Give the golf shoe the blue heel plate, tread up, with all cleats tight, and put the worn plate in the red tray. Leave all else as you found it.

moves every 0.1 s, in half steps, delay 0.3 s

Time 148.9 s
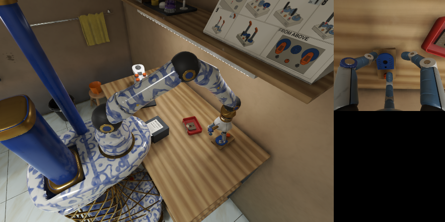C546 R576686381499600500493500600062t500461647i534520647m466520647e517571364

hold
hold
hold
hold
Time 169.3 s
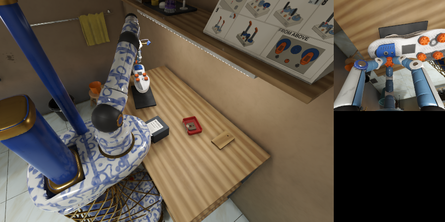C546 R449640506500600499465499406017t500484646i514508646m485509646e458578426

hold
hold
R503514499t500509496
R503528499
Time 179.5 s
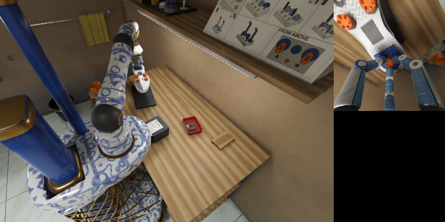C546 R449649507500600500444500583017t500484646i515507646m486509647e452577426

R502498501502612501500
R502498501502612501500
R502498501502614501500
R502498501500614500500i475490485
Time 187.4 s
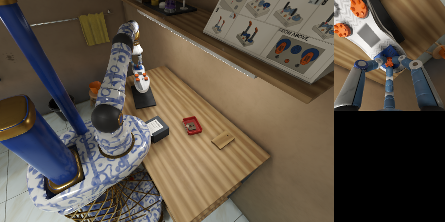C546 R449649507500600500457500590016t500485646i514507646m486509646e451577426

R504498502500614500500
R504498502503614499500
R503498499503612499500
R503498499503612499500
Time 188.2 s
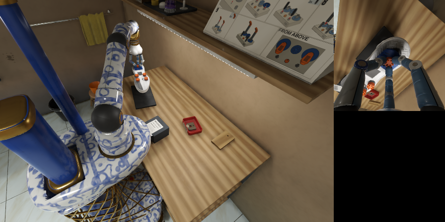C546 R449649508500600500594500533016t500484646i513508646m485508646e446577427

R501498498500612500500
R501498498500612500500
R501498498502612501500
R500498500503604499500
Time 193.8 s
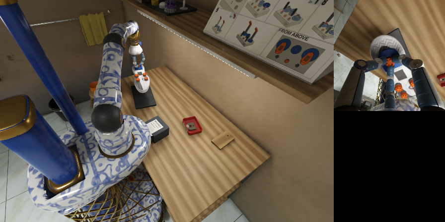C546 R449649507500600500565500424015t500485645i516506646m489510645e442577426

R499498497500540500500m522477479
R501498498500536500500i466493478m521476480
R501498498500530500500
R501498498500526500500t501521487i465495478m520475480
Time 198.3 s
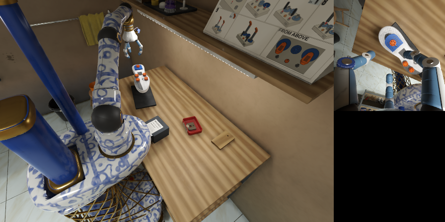C546 R443627504500600500552500415073t500455647i538522647m461522646e440571423

hold
hold
hold
hold
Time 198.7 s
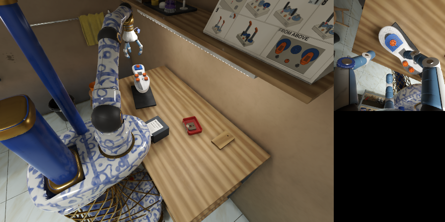C546 R443627504500600500552500415073t500455647i538522647m461522646e440571423

hold
hold
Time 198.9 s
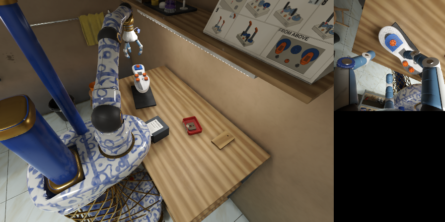C546 R443627504500600500552500415073t500455647i538522647m461522646e440571423

hold
hold
hold
hold
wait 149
done
